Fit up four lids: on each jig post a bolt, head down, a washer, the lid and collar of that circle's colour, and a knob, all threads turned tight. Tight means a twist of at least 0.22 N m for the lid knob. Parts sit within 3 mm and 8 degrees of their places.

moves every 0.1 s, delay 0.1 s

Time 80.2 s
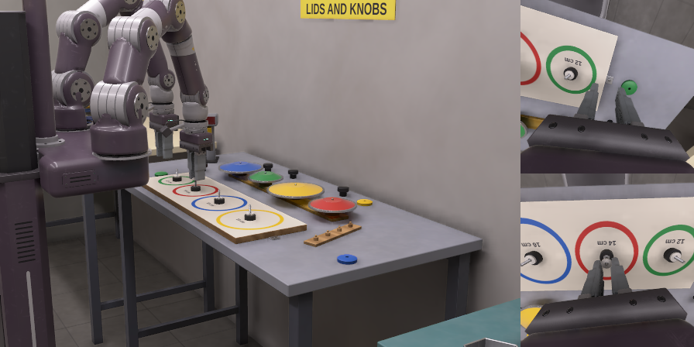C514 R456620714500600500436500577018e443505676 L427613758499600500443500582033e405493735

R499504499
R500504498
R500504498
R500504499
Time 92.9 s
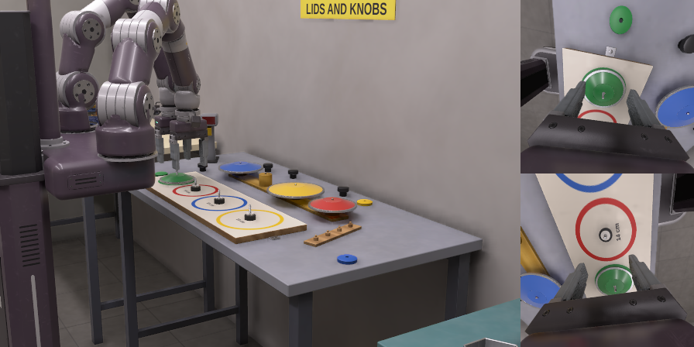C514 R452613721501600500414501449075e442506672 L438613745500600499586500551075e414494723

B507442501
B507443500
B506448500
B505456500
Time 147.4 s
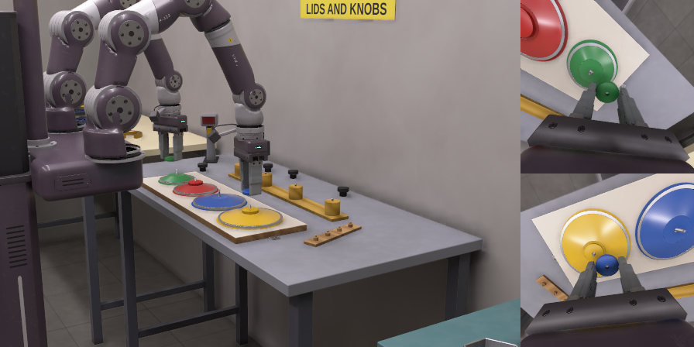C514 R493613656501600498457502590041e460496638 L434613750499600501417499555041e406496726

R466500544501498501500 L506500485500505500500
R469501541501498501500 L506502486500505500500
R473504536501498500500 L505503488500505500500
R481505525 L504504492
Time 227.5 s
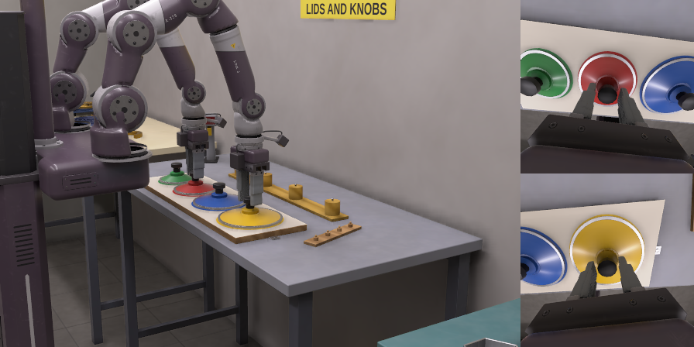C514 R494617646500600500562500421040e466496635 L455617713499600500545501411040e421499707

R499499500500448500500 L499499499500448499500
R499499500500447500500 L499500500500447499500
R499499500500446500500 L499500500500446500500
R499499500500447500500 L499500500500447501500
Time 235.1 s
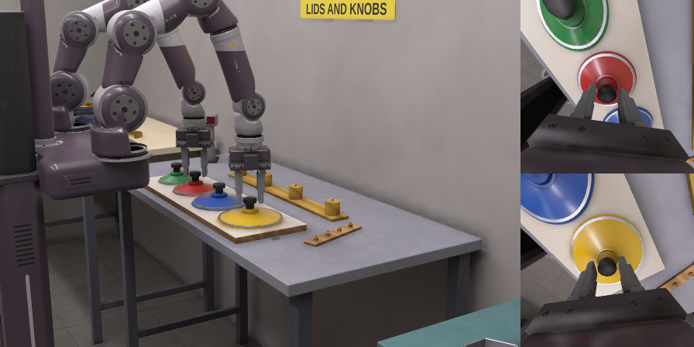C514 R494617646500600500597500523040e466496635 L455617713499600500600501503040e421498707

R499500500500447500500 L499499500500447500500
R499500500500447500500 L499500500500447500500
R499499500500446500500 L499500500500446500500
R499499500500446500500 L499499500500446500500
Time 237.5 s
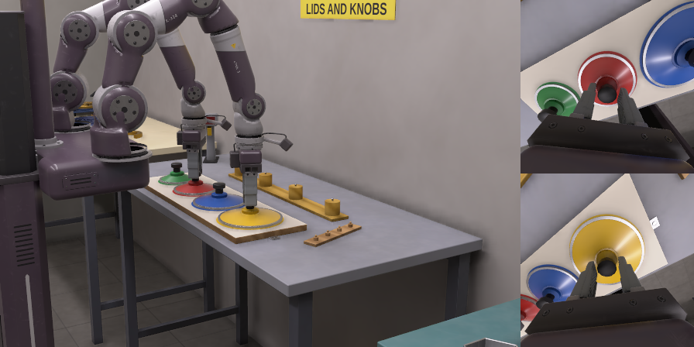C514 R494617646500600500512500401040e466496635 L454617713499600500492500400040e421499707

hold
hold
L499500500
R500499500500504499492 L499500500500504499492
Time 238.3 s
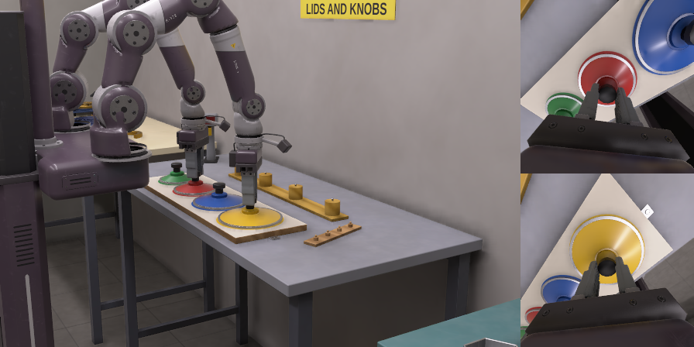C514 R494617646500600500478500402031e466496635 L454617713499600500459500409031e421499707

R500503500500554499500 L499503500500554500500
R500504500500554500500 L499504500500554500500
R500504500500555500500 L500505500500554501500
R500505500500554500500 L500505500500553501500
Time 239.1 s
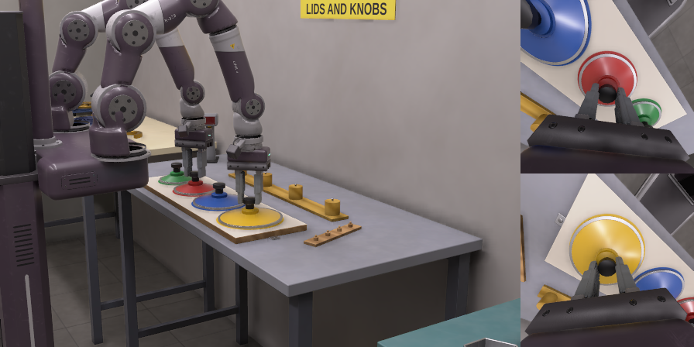C514 R494617646500600500404500529031e466496635 L454617713500600500412500547031e421499707

R500505499500554501500 L500506500500554501500
R500505499500554501500 L499506500500554500500
R500505499500554500500 L499506500500554500500
R499505499499554500500 L499505500500553500500
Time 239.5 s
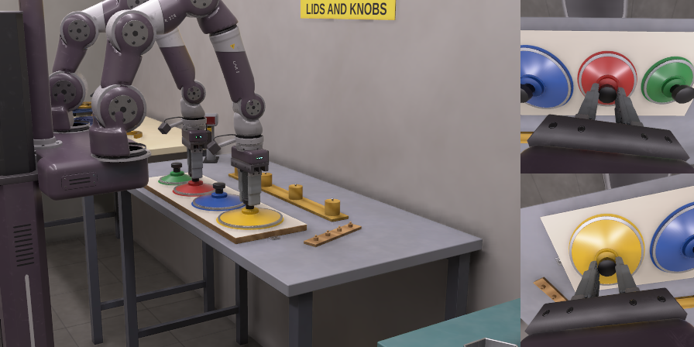C514 R494617646500600501457499590031e466496635 L454617713499600500476500597031e422499707

R499505499500554501500 L500505500500554501500
R499505499500554501500 L500505500500554501500
R499505499500554501500 L500505500500553500500
R499505499500553501500 L499505500500553500500
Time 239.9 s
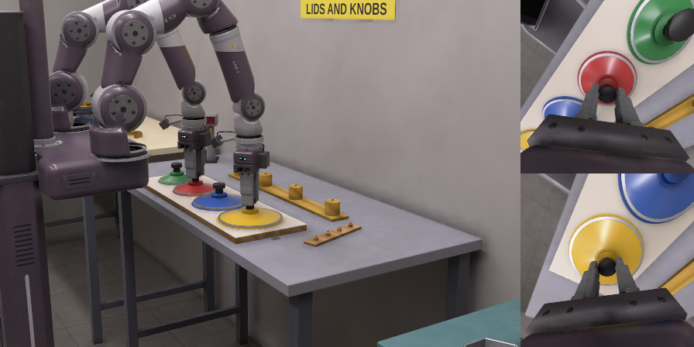C514 R494617646500600500537499593031e466496635 L455617713499600500555501584031e422499707

R499505499500554501500 L499505500500554500500
R499505500500552500500 L499505500500552500500
R499505500499539500500 L499505500500539500500
R499505500500525501500 L500505500500525500500
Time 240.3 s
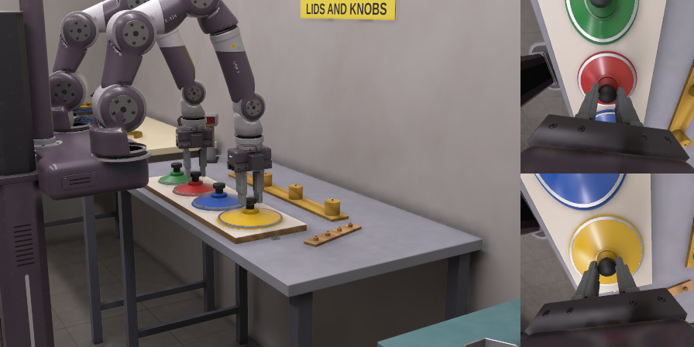C514 R494617646501600500593499538031e466496635 L454617713499600500598501519031e422499707

R499505500500519501500 L500505500500519500500
R499505500500518500500 L500505500500517500500
R499505500500518500500 L499505500500517500500
R499505500500520501500 L499505500500520500500
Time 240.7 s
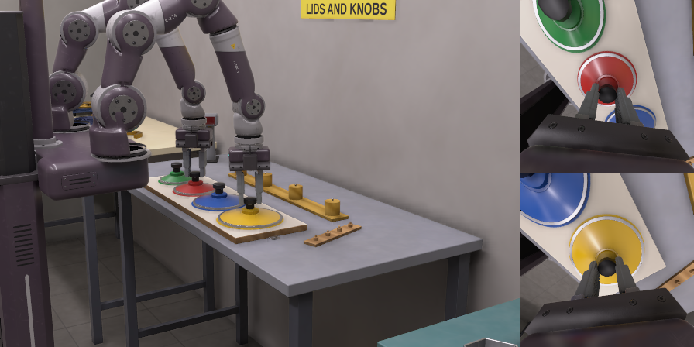C514 R494617646501600500600499505031e466496635 L455617713499600500599501485031e422499707

R499505500500533501500 L500505500500533500500
R499505500500547501500 L500505500500547500500
R499505500501552500500 L499505500500553500500
R499505500501550500500 L499505500500550500500
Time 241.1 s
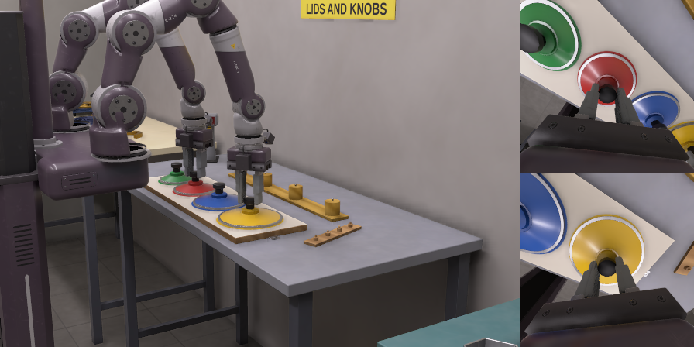C514 R494617646500600500590500456031e466496635 L454617713499600500580501439031e422499707

R501500500499480501500 L500500500500479500500
hold
L500500500
R500500500
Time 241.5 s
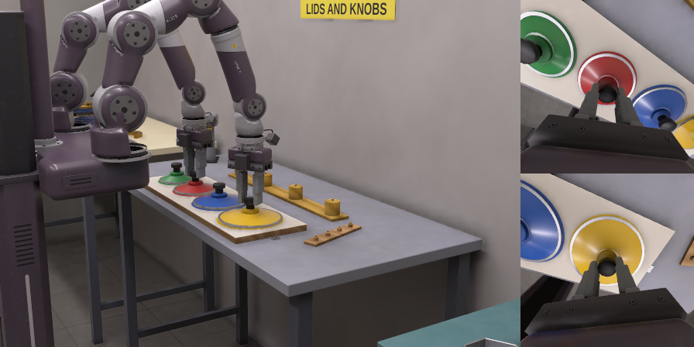C514 R494617646499600499589500455031e466496635 L455617713499600500579501438031e421499707

hold
R500500500501500499511 L500500500500501500511
hold
R499500500501489499500 L499500500500495499500
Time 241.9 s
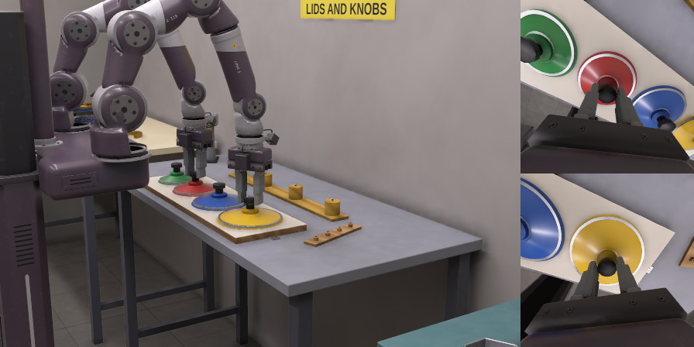C514 R494617646500600500589500455042e466496635 L455617713499600500578501438043e422499707

R498499500500469499500 L498500500500485499500
R498499500499455499500 L498499500500479500500
R498500500499451500500 L499499500500477500500
R499500500500451500500 L500500500500477500500
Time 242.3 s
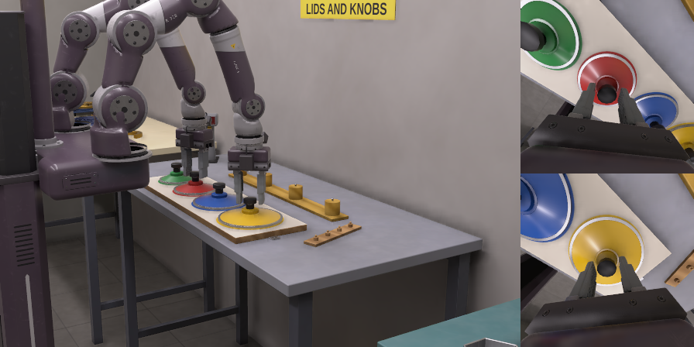C514 R494617646501600500600499494042e466496635 L455617713499600500589501454042e421499707

R499499500500451500500 L500500500500478500500
R499499500499451500500 L499500500500478500500
R499500500499451500500 L499500500500478499500
R499500500500451500500 L499499500500478499500
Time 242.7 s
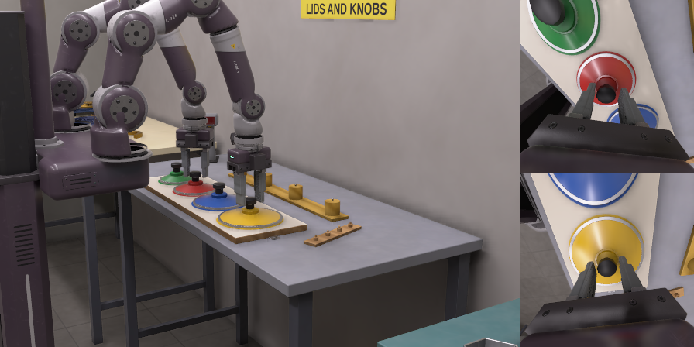C514 R494617646501600500577499564042e466496635 L455617713499600500599501487042e422499707

R499499500500451500500 L499499500500477500500
R499499500500451499500 L499500500500477500500
R499499500499451499500 L499500500500478500500
R499500499499450500500 L499499500500478500500
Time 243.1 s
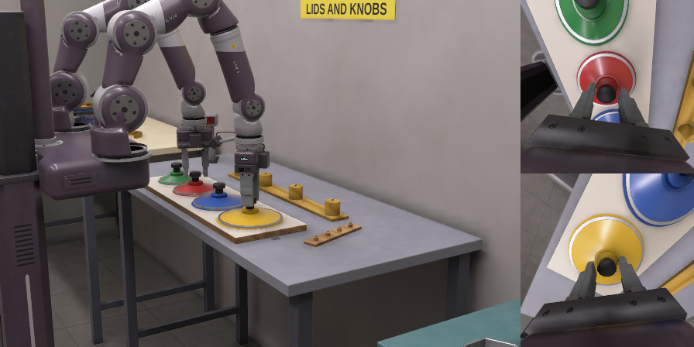C514 R494617646501600501512499599042e466496635 L455617714500600500598500522042e421499707

R499500500499450500500 L499499500500477500500
R499499500500451500500 L499500500500478500500
R499499500500451500500 L499500500500478500500
R500499500499451499500 L499499500500478500500
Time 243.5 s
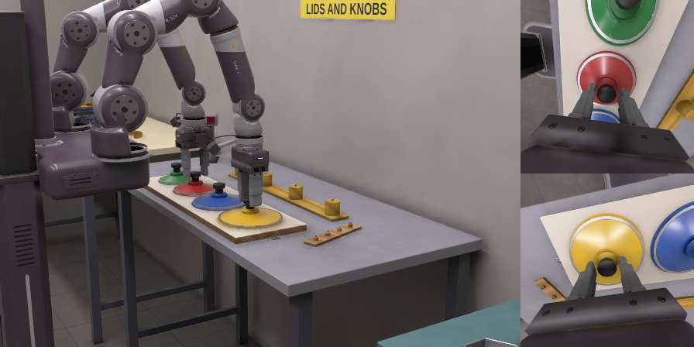C514 R494617646500600501440500580042e466496635 L455617714499600500584500554042e421499707

R499499500499451499500 L499499500500478500500
R499495500500462500500 L499499500500483500483
R499488500500482500500 L499500500500492500500
R504483498500496500540
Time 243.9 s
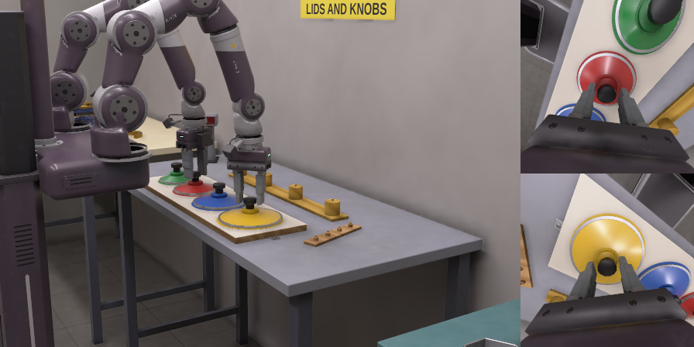C514 R494617646501600501403500524042e466496635 L455617714499600500563500577040e421499707

R514480497500500501540
R518484508500500502540
R512492530500500502522 L500500500500500500492
R502497546500500502500
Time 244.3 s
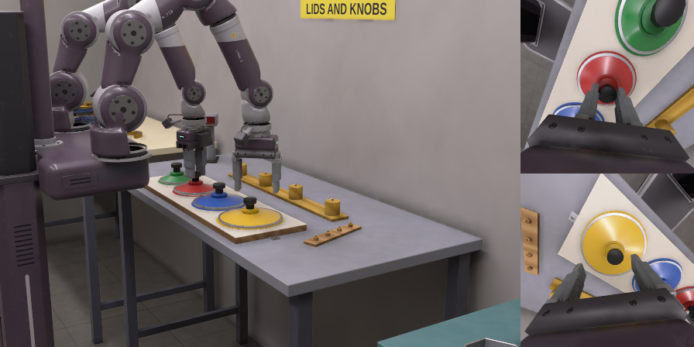C514 R499609647499600501402499520082e464493634 L455617714499600500562500578032e421499707

R493499550 L499500500
R487500550501500501500
R484499551
R482501550
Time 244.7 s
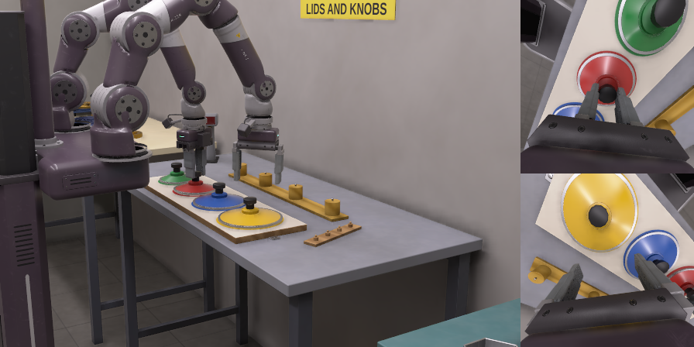C514 R498609668497600500402497520094e464496645 L455617714499600500562500578031e421499707

R481503549502500501500
R481506548
R481511547501500501500
R482517544
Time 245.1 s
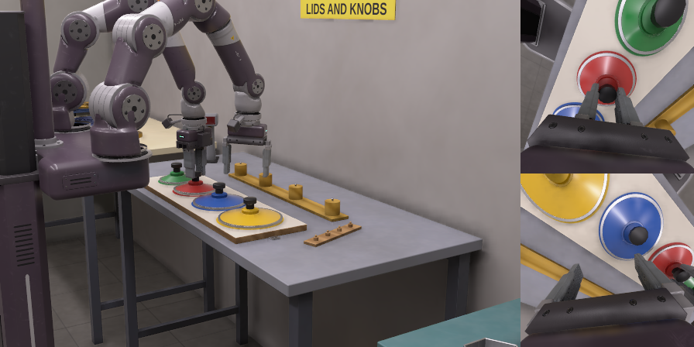C514 R490610690496600501402496520094e461499657 L455617714499600500562500578031e421499707

R484524539
R488527529
R493525516
R497520506
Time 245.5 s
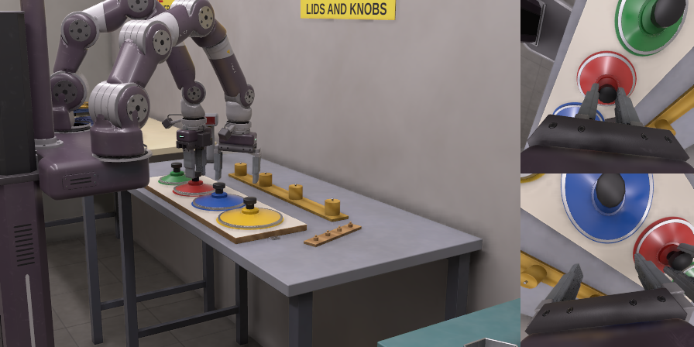C514 R483620706495600500402495519094e460509669 L455617714499600500562500578031e421499707

R499515502
R499510500501500501500
R499506499
R499505499
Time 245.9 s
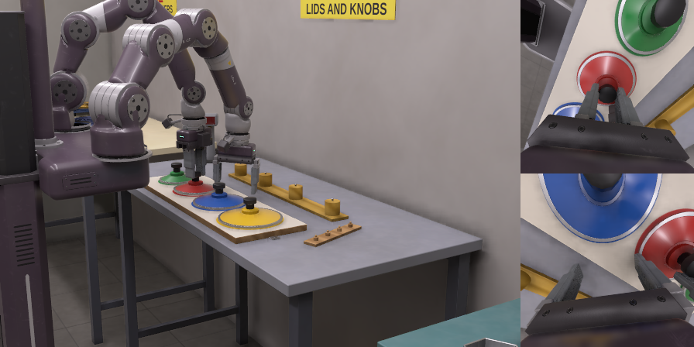C514 R483627708494600501402494519094e461514672 L455617714499600500562500578031e421499707

hold
hold
hold
L499500500499510500500
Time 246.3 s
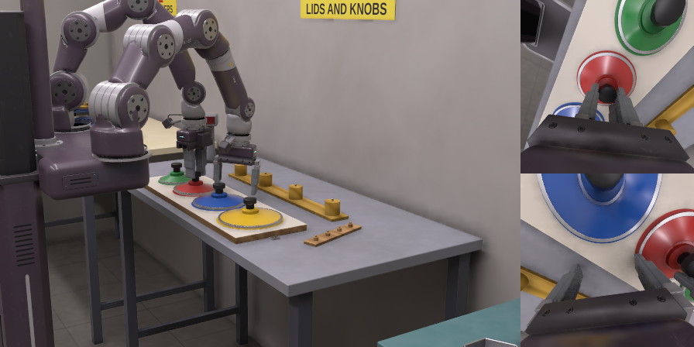C514 R482627708493600502402493519094e462515672 L455617713499600501562500578031e422499707

L499500500499521500500
L499500500500525500500
R499499500500500500500 L499500500500499500500
hold
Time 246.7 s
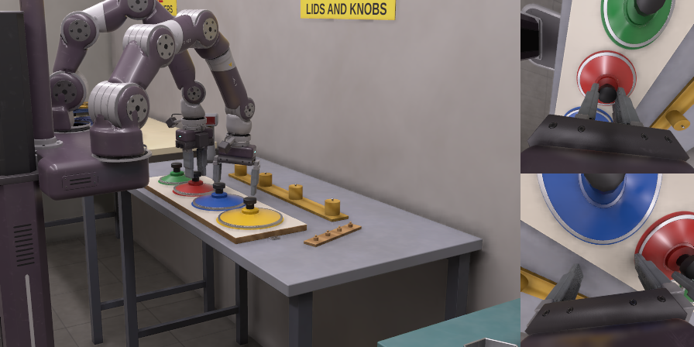C514 R482627708492600501402492519094e462515672 L455617713500600500579500562031e421499707

R500500500
hold
hold
L499499501500499500515
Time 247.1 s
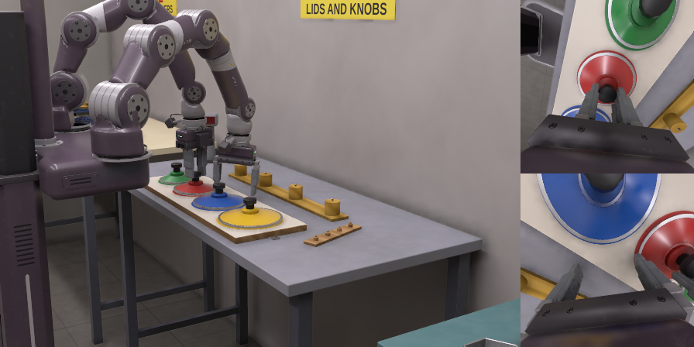C514 R482627708492600501402492519094e462515672 L455617713500600500572500569031e421499707

hold
L500499500501500500500
R499494499 L500494499
R499486499500500500460 L500487499500500500540
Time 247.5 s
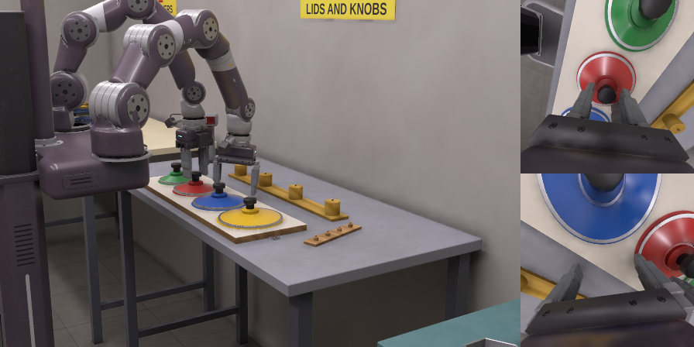C514 R482627708492600501402492519094e462515672 L455617714500600500572500569046e421499707

R501476495500500500460 L500485499500499500540
R503469489500501499473 L501487500500498500518
R507468477500502499500 L506489499500497500500
R511472463499503499500 L511491499500495500500
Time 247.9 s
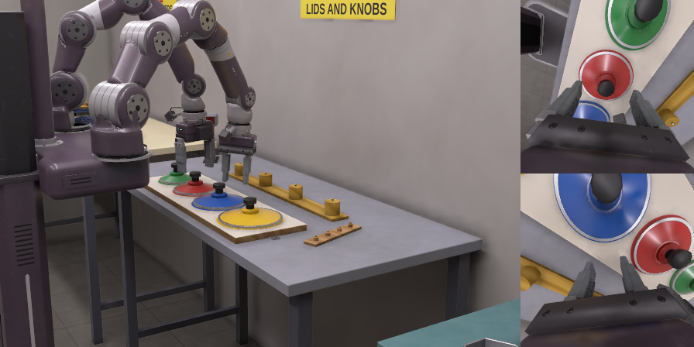C514 R483618706493600502402493519046e460508667 L455611714500600500571500570092e418495707

R514480453499504499500 L515494496500493500500
R515489448499505499500 L519496493500491500500
R514495446499505499500 L522498489500491500500
R514498445498506498500 L527499485500490500500
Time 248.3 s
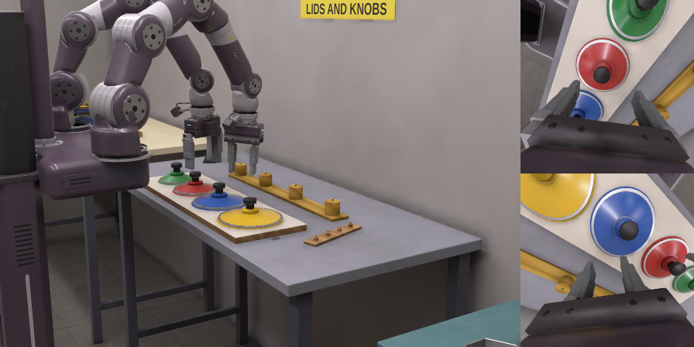C514 R489609687494600502403494525046e460498654 L462609712499600500564500577094e420496706

R511499446498506498500 L533500478500489499500
R509499447498506498500 L537500472500489499500
R506500454498506498500 L539499467500489500500
R502500462499506498500 L540500464500489500500
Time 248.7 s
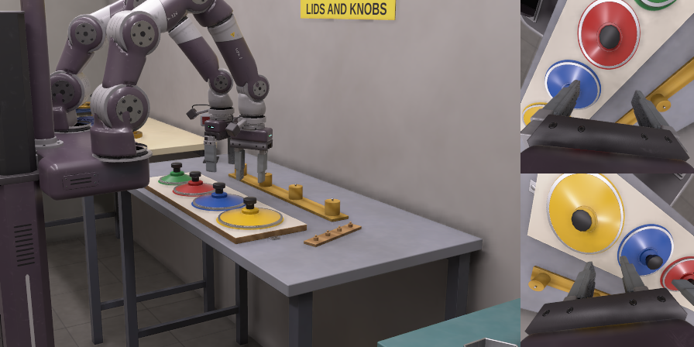C514 R495608664497600501406497534046e462494642 L476609703499600501550500586094e428501701

R499502470499506499500 L539503463499491499500
R497504476498505499500 L538507463499492499500
R496508482498504498500 L535516465500493499500
R495513488499504498500 L530525469500494498500
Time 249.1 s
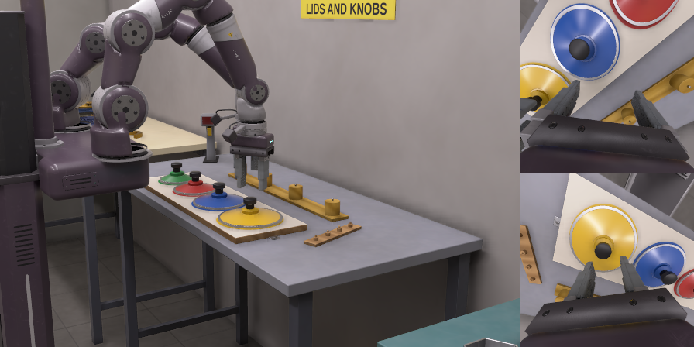C514 R495610650499600501409499542046e462492635 L494610687498600501537500593094e439513692

R496514493 L520528478499496498500
R497513497500501500500 L510527489499498499500
R498509499 L503521497
R499504500500500500479 L500514500
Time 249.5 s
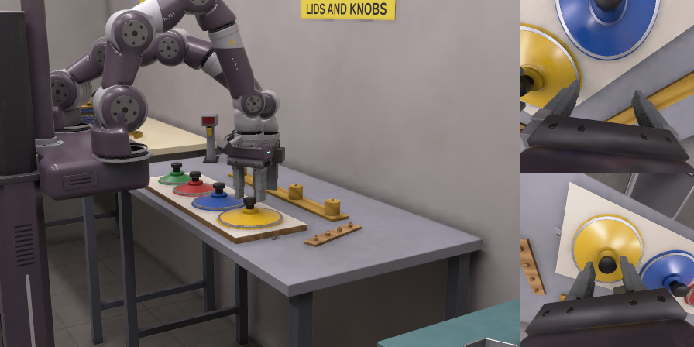C514 R494616646500600500411500545046e465495635 L504622677498600501530500595094e447528687

R499501500 L499509500
L499505500
L499505500
R499500500500500500500
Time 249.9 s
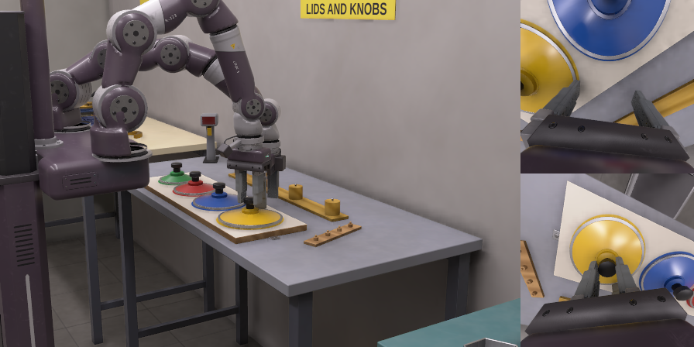C514 R494617646500600500411500545031e466496635 L504626677499600500530500595094e447530687

R499500500500500500492
hold
hold
R499500500500508500500
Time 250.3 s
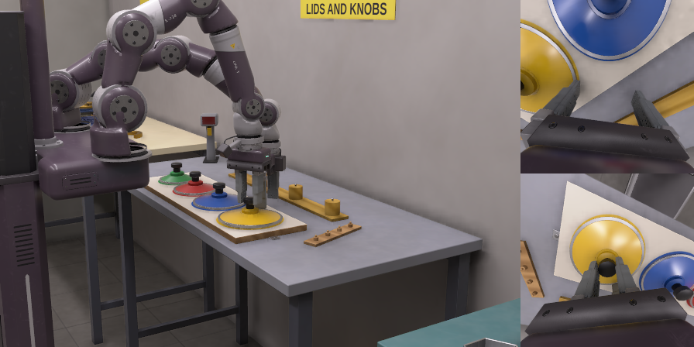C514 R494617646500600500411500545031e466496635 L504626677499600499531502595094e448531687

R499500500500519500500
R499500500500526500500 L497504501
R499499500500499500500 L499499500500500500500
hold
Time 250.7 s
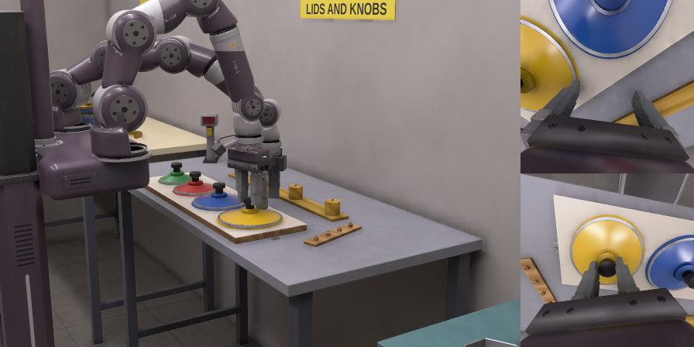C514 R494617646500600500422500563031e466496635 L505626677499600499530502595094e448531687

hold
hold
hold
R499499500500500500515
